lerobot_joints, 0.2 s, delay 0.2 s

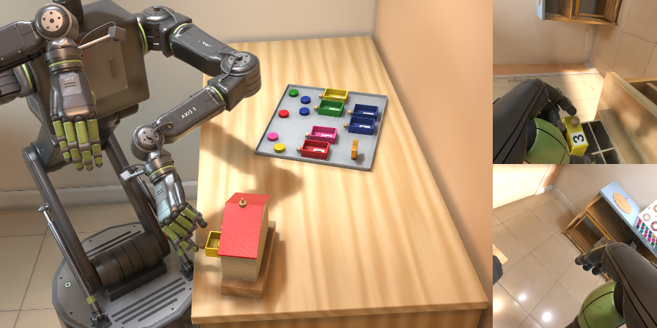R joints 124 38 -88 104 -96 102 -99, 473 -163 360, -1 0 -100, 94 -34 -1, 96, tips 15 -12 123, 21 106 124, 4 106 125, -13 107 122, -28 104 102. L joints 87 11 -97 94 31 -77 32, 571 -20 113, 50 47 -73, -68 73 0, 37, tips 15 -12 124, 15 -82 125, 6 -44 74, -10 -41 65, -22 -40 58. Torso joints 327. Base. Camera 1395 -447 1000, -66 45 -61, 59 81 -4
{"right_j1.pos": 123.9, "right_j2.pos": 38.0, "right_j3.pos": -88.1, "right_j4.pos": 103.6, "right_j5.pos": -95.6, "right_j6.pos": 102.0, "right_j7.pos": -98.9, "right_grip.pos": 100, "right_thumb_x.pos": 15.0, "right_thumb_y.pos": -12.0, "right_thumb_z.pos": 123.1, "right_index_x.pos": 21.1, "right_index_y.pos": 105.6, "right_index_z.pos": 124.2, "right_middle_x.pos": 4.0, "right_middle_y.pos": 106.3, "right_middle_z.pos": 125.3, "right_ring_x.pos": -12.5, "right_ring_y.pos": 106.7, "right_ring_z.pos": 121.6, "right_little_x.pos": -28.1, "right_little_y.pos": 104.4, "right_little_z.pos": 102.2, "left_j1.pos": 86.7, "left_j2.pos": 11.0, "left_j3.pos": -96.6, "left_j4.pos": 93.9, "left_j5.pos": 31.2, "left_j6.pos": -76.6, "left_j7.pos": 32.1, "left_grip.pos": 38, "left_thumb_x.pos": 15.0, "left_thumb_y.pos": -11.5, "left_thumb_z.pos": 124.2, "left_index_x.pos": 15.0, "left_index_y.pos": -82.3, "left_index_z.pos": 125.4, "left_middle_x.pos": 6.4, "left_middle_y.pos": -43.8, "left_middle_z.pos": 74.2, "left_ring_x.pos": -10.0, "left_ring_y.pos": -40.9, "left_ring_z.pos": 65.3, "left_little_x.pos": -21.5, "left_little_y.pos": -39.6, "left_little_z.pos": 58.3, "t1.pos": 326.9, "forward.pos": 0.0, "left.pos": 0.0, "turn_left.pos": 0.0}

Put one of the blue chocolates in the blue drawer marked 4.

{"right_j1.pos": 124.2, "right_j2.pos": 37.8, "right_j3.pos": -88.0, "right_j4.pos": 103.0, "right_j5.pos": -95.4, "right_j6.pos": 102.2, "right_j7.pos": -99.3, "right_grip.pos": 100, "right_thumb_x.pos": 14.9, "right_thumb_y.pos": -12.0, "right_thumb_z.pos": 123.1, "right_index_x.pos": 21.1, "right_index_y.pos": 105.6, "right_index_z.pos": 124.3, "right_middle_x.pos": 3.9, "right_middle_y.pos": 106.3, "right_middle_z.pos": 125.3, "right_ring_x.pos": -12.6, "right_ring_y.pos": 106.7, "right_ring_z.pos": 121.6, "right_little_x.pos": -28.2, "right_little_y.pos": 104.3, "right_little_z.pos": 102.2, "left_j1.pos": 88.0, "left_j2.pos": 13.5, "left_j3.pos": -98.0, "left_j4.pos": 96.8, "left_j5.pos": 31.6, "left_j6.pos": -76.9, "left_j7.pos": 32.6, "left_grip.pos": 38, "left_thumb_x.pos": 14.9, "left_thumb_y.pos": -11.8, "left_thumb_z.pos": 124.2, "left_index_x.pos": 15.0, "left_index_y.pos": -82.7, "left_index_z.pos": 125.4, "left_middle_x.pos": 6.4, "left_middle_y.pos": -43.9, "left_middle_z.pos": 73.6, "left_ring_x.pos": -10.0, "left_ring_y.pos": -40.5, "left_ring_z.pos": 65.0, "left_little_x.pos": -21.2, "left_little_y.pos": -38.6, "left_little_z.pos": 59.6, "t1.pos": 322.7, "forward.pos": 0.0, "left.pos": 0.0, "turn_left.pos": 0.0}
